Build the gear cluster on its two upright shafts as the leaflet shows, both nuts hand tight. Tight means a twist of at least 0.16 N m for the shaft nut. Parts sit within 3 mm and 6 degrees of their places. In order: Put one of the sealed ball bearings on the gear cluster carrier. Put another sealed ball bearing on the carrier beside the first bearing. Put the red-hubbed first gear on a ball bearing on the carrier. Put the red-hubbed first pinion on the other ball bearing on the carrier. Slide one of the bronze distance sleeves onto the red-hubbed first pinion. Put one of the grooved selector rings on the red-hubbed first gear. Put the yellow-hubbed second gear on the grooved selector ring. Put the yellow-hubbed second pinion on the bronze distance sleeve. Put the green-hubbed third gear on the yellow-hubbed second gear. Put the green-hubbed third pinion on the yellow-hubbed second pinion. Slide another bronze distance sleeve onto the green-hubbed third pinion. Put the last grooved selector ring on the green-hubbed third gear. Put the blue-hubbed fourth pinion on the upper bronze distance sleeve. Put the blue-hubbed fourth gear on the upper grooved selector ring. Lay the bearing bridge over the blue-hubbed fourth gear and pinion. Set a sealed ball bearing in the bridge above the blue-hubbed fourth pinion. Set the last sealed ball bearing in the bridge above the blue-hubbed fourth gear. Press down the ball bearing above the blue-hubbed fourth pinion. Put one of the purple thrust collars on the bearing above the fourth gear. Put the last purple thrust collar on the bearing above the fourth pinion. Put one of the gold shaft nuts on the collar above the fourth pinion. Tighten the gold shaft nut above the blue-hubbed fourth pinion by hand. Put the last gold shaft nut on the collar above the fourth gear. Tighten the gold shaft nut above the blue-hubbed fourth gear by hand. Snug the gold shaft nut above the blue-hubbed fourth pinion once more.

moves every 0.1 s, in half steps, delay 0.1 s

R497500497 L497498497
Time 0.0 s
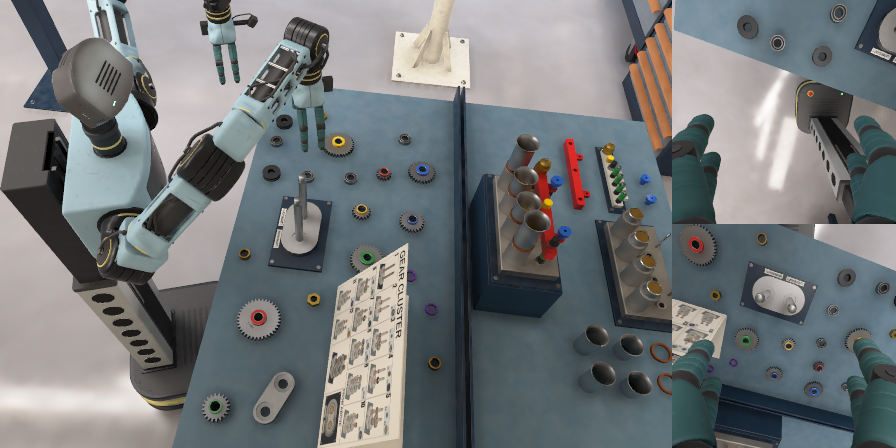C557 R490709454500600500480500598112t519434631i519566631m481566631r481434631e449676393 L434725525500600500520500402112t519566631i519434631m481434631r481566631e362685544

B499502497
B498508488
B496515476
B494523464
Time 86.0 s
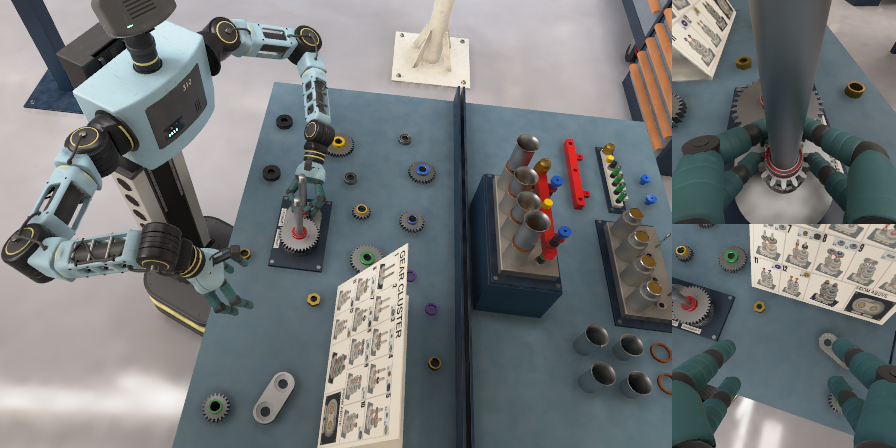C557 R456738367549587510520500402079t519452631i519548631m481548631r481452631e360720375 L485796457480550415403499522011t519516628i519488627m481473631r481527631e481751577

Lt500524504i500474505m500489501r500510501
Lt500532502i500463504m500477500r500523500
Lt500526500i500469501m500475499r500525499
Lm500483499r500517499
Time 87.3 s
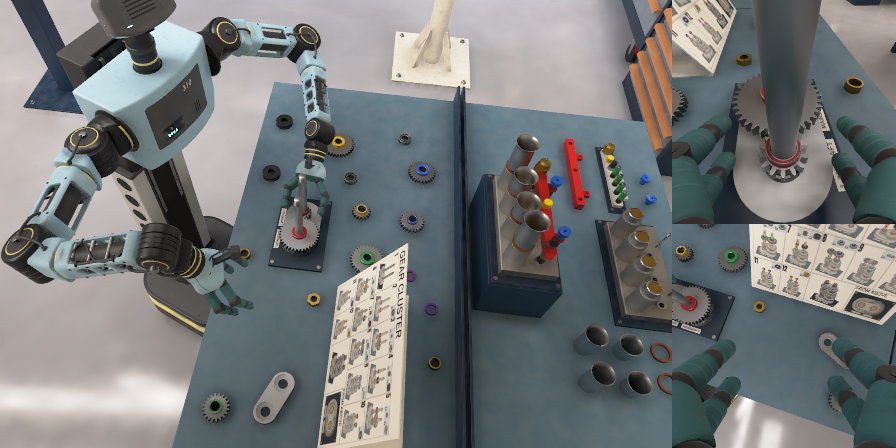C557 R456738367549587510520500402079t519452631i519548631m481548631r481452631e360720375 L485796460481550416403500522087t519551631i519448631m481448631r481552631e480750580

L442468582500510500500t500494500i500505500m500506500r500494500
L410466565500516500500t500488500i500511500m500512500r500488500
L386466539500522500500t500488500i500512500m500512500r500488500
L374470497499524502500t500488500i500511500m500512500r500488500
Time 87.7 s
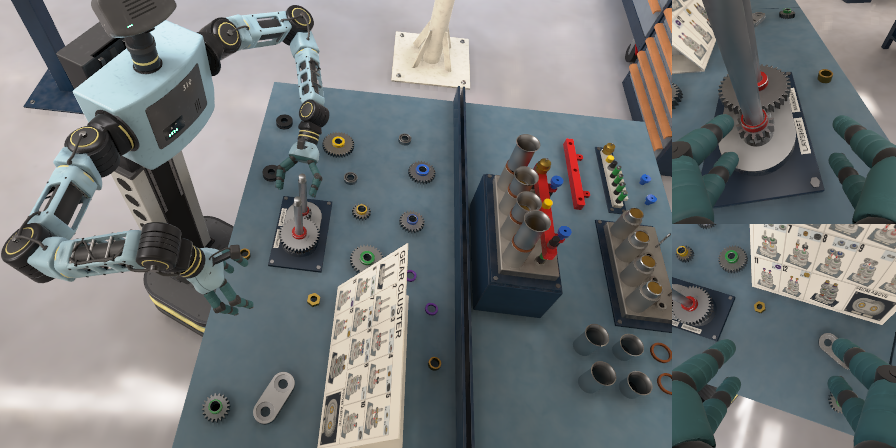C557 R456738367549587510520500402079t519452631i519548631m481548631r481452631e360720375 L478791474477550417404501527077t519546631i519452631m481453631r481547631e474742591

L377476457501524503500t500488500i500511500m500512500r500488500
L394486418501524503500t500495500i500511500m500510500r500490500e546554420
L412498393500522500500t500495500i500505500m500505500r500495500e555568386
L435510375500520500500t500499500i500501500m500501500r500499500
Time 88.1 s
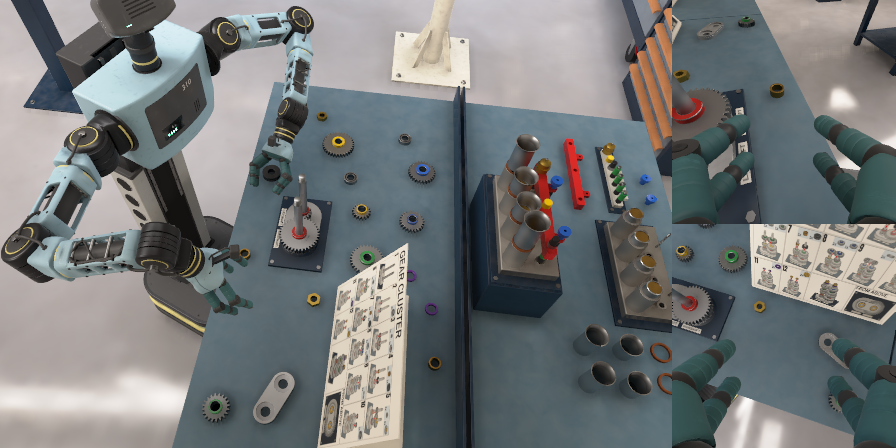C557 R456738367549587510520500402079t519452631i519548631m481548631r481452631e360720375 L456787469465550421408500540050t519532631i519466631m481467631r481533631e477745588

L454518366500518500500t500495499i500505499m500506499r500494499
L474524366500518500500t500499500i500501500m500501500r500499500
L488528374500514500500t500496499i500506499m500506499r500494499
L496524400501510498500t500501500i500501500m500499500r500501500
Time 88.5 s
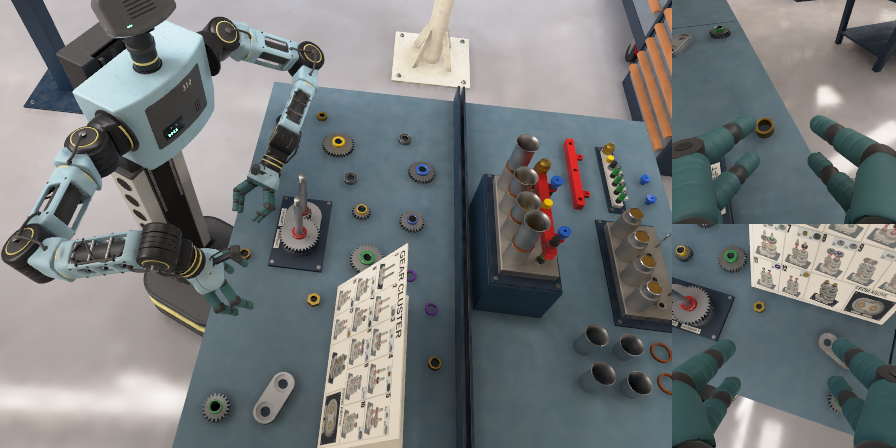C557 R456738367549587510520500402079t519452631i519548631m481548631r481452631e360720375 L447790446456550426414499551043t519529631i519470631m481471631r481529631e484757562

L501518433499506497500m500499500r500501500
L502510466i500499500
L503504488498500499500
hold
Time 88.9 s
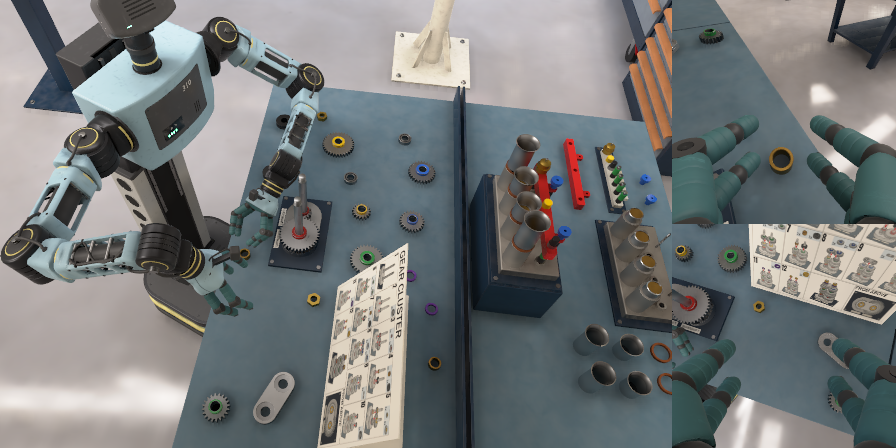C557 R456738367549587510520500402079t519452631i519548631m481548631r481452631e360720375 L447794431452551429417500556042t519529631i519471631m481471631r481529631e483761547

hold
hold
hold
hold
